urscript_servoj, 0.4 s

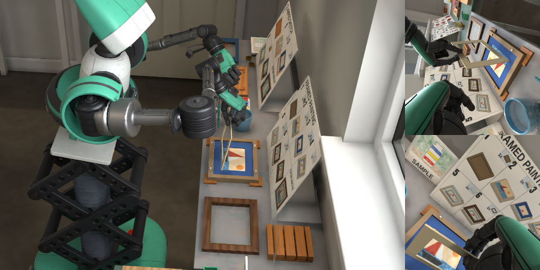R joints 109 14 -98 108 66 -90 93, 445 53 166, -9 -11 -99, 100 -1 -9, 0, tips 16 40 124, 24 52 125, 7 53 125, -10 42 56, -22 42 51. L joints 2 51 18 127 85 -71 -80, 463 267 177, 65 0 -76, 0 100 -1, 26, tips 15 -18 124, 15 -75 125, 6 -43 74, -10 -40 66, -22 -39 60. Torso joints 213. Base. Camera 368 -1507 1316, -1 79 -61, 100 4 4
servoj([1.9031, 0.2509, -1.7105, 1.8829, 1.1511, -1.5670, 1.6157]) # right
rq_move(255) # right
set_thumb([0.016, 0.040, 0.124]) # right
set_index([0.024, 0.052, 0.125]) # right
set_middle([0.007, 0.053, 0.125]) # right
set_ring([-0.010, 0.042, 0.056]) # right
set_little([-0.022, 0.042, 0.051]) # right
servoj([0.0402, 0.8965, 0.3152, 2.2230, 1.4843, -1.2328, -1.4016]) # left
rq_move(186) # left
set_thumb([0.015, -0.018, 0.124]) # left
set_index([0.015, -0.075, 0.125]) # left
set_middle([0.006, -0.043, 0.074]) # left
set_ring([-0.010, -0.040, 0.066]) # left
set_little([-0.022, -0.039, 0.060]) # left
set_torso([0.213])
set_base([0.000, 0.000, 0.0000])

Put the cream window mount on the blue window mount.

servoj([1.8937, 0.1995, -1.7419, 1.9156, 1.0859, -1.5999, 1.7206]) # right
rq_move(254) # right
set_thumb([0.019, 0.055, 0.118]) # right
set_index([0.021, 0.042, 0.121]) # right
set_middle([0.006, 0.046, 0.121]) # right
set_ring([-0.010, 0.043, 0.056]) # right
servoj([0.0414, 0.8971, 0.3136, 2.2235, 1.4834, -1.2325, -1.4002]) # left
rq_move(185) # left
set_index([0.015, -0.076, 0.125]) # left
set_little([-0.021, -0.040, 0.060]) # left
set_base([0.000, 0.000, 0.0001])
